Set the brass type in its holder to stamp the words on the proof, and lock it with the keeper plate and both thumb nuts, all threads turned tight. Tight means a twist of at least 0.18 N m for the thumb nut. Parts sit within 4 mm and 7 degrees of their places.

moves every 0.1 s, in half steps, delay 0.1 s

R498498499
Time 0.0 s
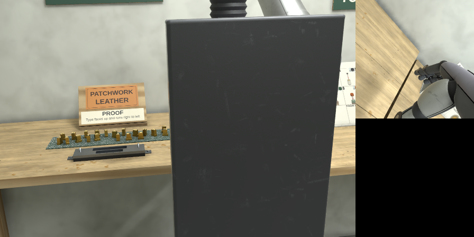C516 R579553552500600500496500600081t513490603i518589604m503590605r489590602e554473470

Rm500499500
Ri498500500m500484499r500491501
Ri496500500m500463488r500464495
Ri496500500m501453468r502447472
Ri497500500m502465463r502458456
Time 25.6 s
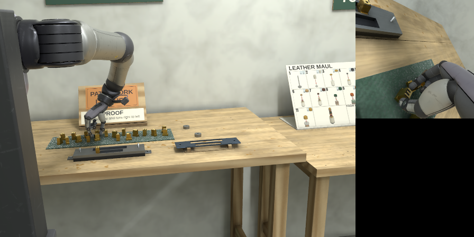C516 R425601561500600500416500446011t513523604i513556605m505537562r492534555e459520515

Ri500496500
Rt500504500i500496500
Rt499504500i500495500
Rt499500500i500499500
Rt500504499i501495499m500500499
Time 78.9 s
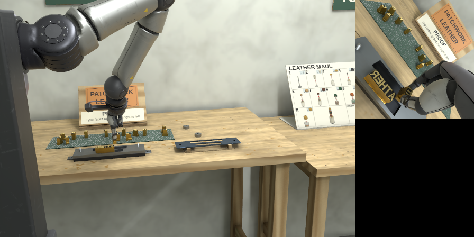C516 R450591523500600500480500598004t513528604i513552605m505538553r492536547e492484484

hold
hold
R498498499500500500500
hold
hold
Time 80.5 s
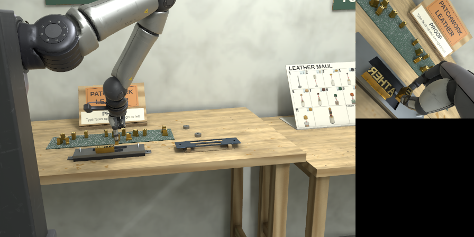C516 R451591523500600500486500599004t513528604i513552605m505538553r492536547e493485483

R499526489516502505500
R498522493510502503500
R497516497
R497510500
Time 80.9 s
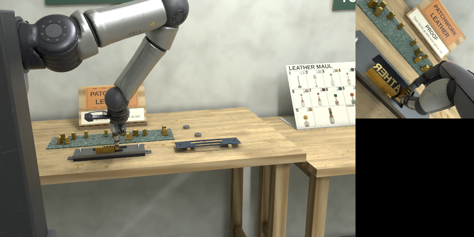C516 R451595521496599510487490599004t513528604i513552605m505538553r492536547e499495478

R498508499
hold
R498504496
R498502499496500499500
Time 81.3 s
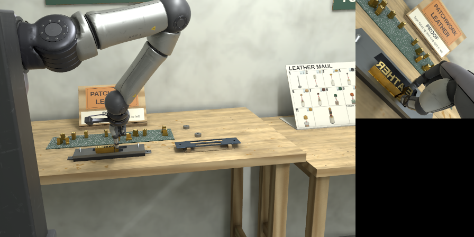C516 R451597521496599511488489599004t513528604i513552605m505538553r492536547e500497477

R499504502488500498500e493490512
R496504505484500497500
R493506505483500496500
R492504504487500497500
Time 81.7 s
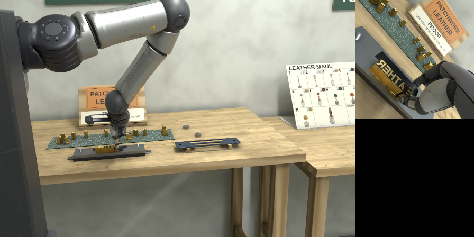C516 R451598521496600506488493599004t513528604i513552605m505538553r492536547e499497479

R492504501
hold
R496500499
hold
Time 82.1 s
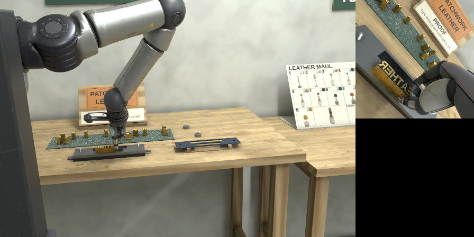C516 R450599522498600500488499599004t513528604i513552605m505538553r492536547e497495482

hold
Rt501508498i501492498r500501500
Rt500503499i500497499r500501500
Rt500499500i500501500r500499500
Rt500498500i500502500r500499500
Rt500497500i500503500
Rt501496500i500504500
Rt501494500i500504500m500500502r500499504
